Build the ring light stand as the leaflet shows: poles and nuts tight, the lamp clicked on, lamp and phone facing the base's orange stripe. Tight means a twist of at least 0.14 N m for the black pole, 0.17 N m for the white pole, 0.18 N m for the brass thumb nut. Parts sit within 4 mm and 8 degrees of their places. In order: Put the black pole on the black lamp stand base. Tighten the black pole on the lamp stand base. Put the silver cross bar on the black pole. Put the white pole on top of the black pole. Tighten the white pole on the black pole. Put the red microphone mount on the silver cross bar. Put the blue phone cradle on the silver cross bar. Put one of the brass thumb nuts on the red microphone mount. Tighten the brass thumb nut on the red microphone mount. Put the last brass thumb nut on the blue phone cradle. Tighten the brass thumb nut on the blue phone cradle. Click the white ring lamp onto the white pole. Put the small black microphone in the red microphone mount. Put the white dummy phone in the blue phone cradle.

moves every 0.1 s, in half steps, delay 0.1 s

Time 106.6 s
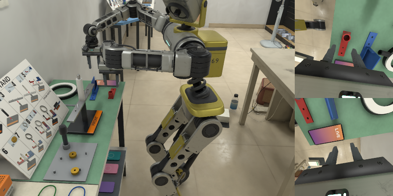C531 R425646575500600500400500499040e480571617 L453655537500600500400500503050e471587468

L500524500500502500500
L499542502
L499552502501502498500
L499544502
L500528500
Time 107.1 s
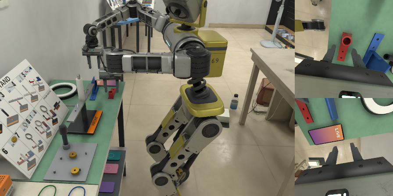C531 R425646575500600500400500499040e480571617 L453664537500600500400500504050e471592469

L500514500
L500506500
hold
hold
L500500500500500500460
L500500500500500500460
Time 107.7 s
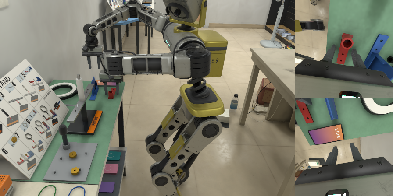C531 R425646575500600500400500499040e480571617 L453667537500600500400500504050e472594469

L500500500500500500460
L500500500500500500473
hold
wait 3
L500488500e499486502
L501474496
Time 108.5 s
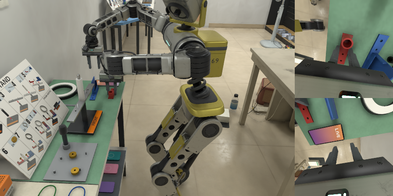C531 R425646575500600500400500499040e480571617 L453667537500600500400500504027e472594469

L499460484
L499452467
L500448443
L501448421
L501452411e499460410
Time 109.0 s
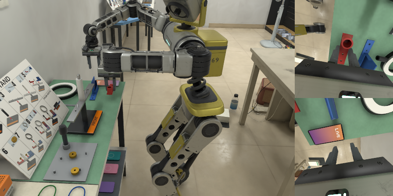C531 R425646575500600500400500499040e480571617 L453655527500600500400500504027e470587461

L499454410498502499500
L500454408
L501452404
L499452403
L499452403e534470410
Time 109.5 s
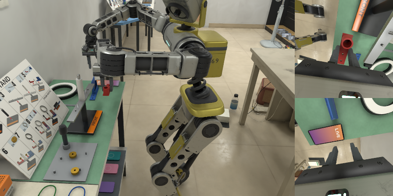C531 R425646575500600500400500499040e480571617 L453642502500600500400500505027e472578435

L500458406498502499500e538472418
L496464408
L491470404
L487474399500500500500
L482480403
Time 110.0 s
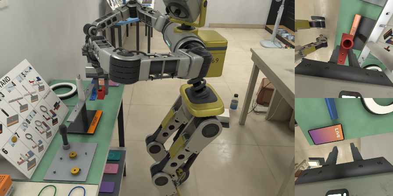C531 R425646575500600500400500499040e480571617 L452631475500600500400500506027e483572413

L472482410500502500500e542494454
L457484414
L447484414
L448488419
L452490430
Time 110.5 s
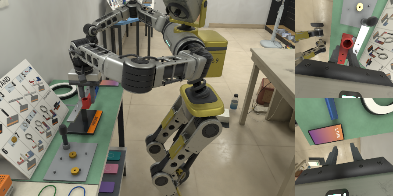C531 R425646575500600500400500499040e480571617 L441627451500600501400500507027e493572401

L464492448
L476494468
L489498485
hold
L500500500500502500500
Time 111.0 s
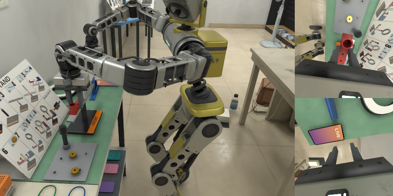C531 R425646575500600500400500499040e480571617 L434625440500600501400500507027e494573400

hold
hold
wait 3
L494506508
L487510518
L478516526
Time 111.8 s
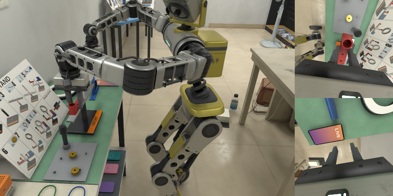C531 R425646575500600500400500499040e480571617 L434626442500600501400500508027e493573400

L474520528
L483518520
L490512510
L498506503e498494503
hold
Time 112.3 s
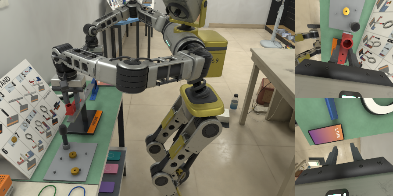C531 R425646575500600500400500499040e480571617 L429630447500600501400500508027e488575405

L500500500
hold
hold
L500504500
L498508499
L498510499
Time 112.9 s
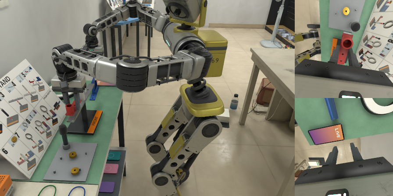C531 R425646575500600500400500499040e480571617 L429631447500600501400500508027e488574405

L500510500
L500512500
L500512500
L500512500
L500510500
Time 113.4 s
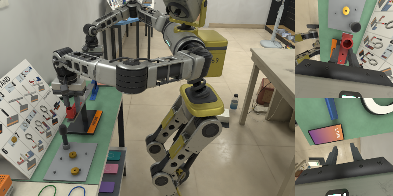C531 R425646575500600500400500499040e480571617 L429634447500600501400500508027e488576405

L500510500
L500512500
L500512500
L500510500
L500500500
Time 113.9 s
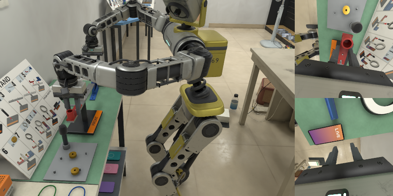C531 R425646575500600500400500499040e480571617 L429636447500600500400500508027e488577405

hold
hold
hold
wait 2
L500500500500500500523
hold
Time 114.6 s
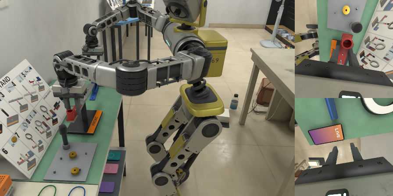C531 R425646575500600500400500499040e480571617 L429636447500600501400500508027e488577405

hold
hold
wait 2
R502500484 L500488500
R504500464 L500474497
R507500440 L498460489500498500500
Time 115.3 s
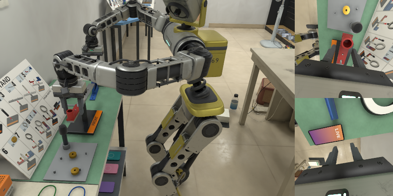C531 R425646574500600500400500499040e480571616 L429635447500600500400500508050e488577405

R508500422 L498452476500494500500
R510500408 L498462449500488500500
R512500402e461488444 L500482423500482500492
R510500406e464488441 L504510411500472500500
R509498417 L510532408500462500500
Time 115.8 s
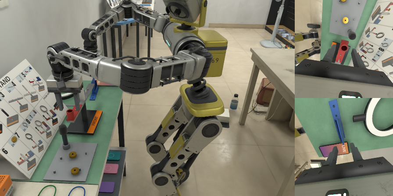C531 R428646552500600500400500499040e471569605 L429626436500600501400500499050e492574401

R507500440 L516548415498452499500e536514467
R504500464 L517556423498442499500
R503500482 L521564428500426500500
L525572429500412500500
L525572432500408500500
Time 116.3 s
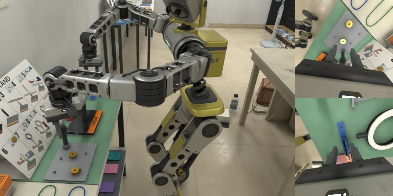C531 R429646538500600500400500499040e466568595 L433639413500600500413500450042e502579392

L523564438500414500500e527520483
L518548456500436500500e518510489
L510528473500462500500
L504512488498482499500
L502504497
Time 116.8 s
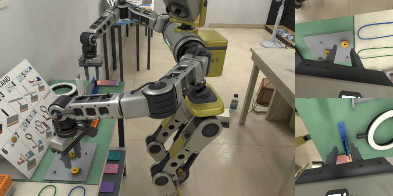C531 R429646538500600500400500499040e466568595 L438654399500600501463501407042e508584388

hold
hold
hold
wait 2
R500512500
R499528502
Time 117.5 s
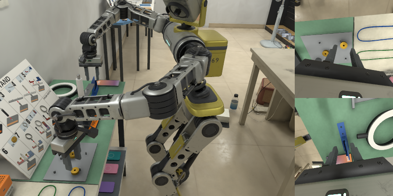C531 R429646538500600500400500499040e466568595 L438655399501600500466500406042e508584388

R499546502
R499560502
R500562500
R500556500
R500542500
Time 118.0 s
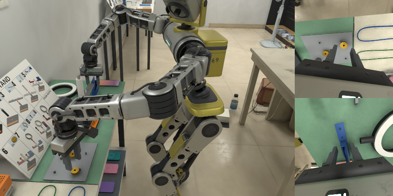C531 R429660538501600500400501499040e464574594 L438655399501600500465500406042e508584388

R500526500
R500512500
R500504500
hold
R500500500500500500460
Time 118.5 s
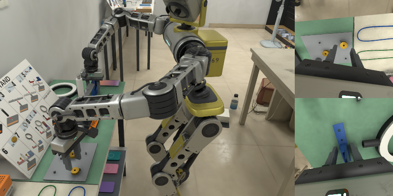C531 R429665538500600500400500499040e463578593 L438655399501600500465500406042e508584388

hold
hold
hold
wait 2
R500490500
R500478500
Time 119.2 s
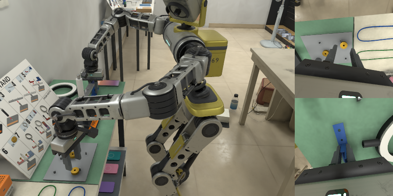C531 R429665538500600500400500499016e463578593 L438655399501600500465500406042e508584388

R498460493
R492442484
R483430473500502500500e499464482
R477424461500504500500
R478424452500506500500
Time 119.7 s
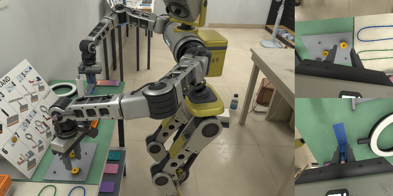C531 R427653535500600500400500500016e463572592 L438655399501600500465500406042e508584388

R482426447
R490434443500504500500
R497442440500504500500
R501446434497504500500
R503450428497504500500
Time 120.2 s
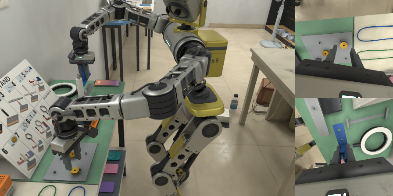C531 R423634520500600500400500504016e461565580 L438655399501600500465500406042e508584388

R506460425500504500500
R507470430
R505480449500502500500
R503488470
R502496487
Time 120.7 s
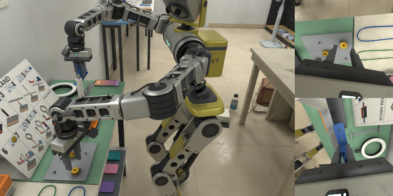C531 R425624502500600499400500507016e460562565 L438655399501600500465500406042e508584388

hold
R500500500
hold
R500500500
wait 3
R510504500e502494504
R523510499e503492510
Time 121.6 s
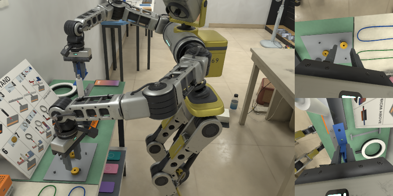C531 R425623500500600499400500507016e460561563 L438655399501600500465500406042e508584388

R533516499e504492515
R536520499499502502500
R527518497
R514512498
R504506501
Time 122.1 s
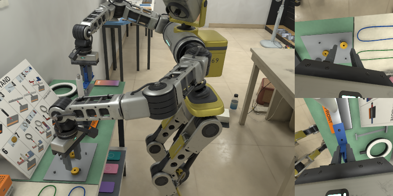C531 R432628500499600498400499508016e461560566 L438655399501600500465500406042e508584388

R502502501
hold
hold
hold
R500504500
R500508500
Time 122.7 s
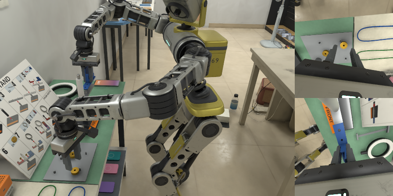C531 R433629500499600498400500508016e461560566 L438655399501600500465500406042e508584388

R500512500
R500512500
R500512500
R500510500
R501510498
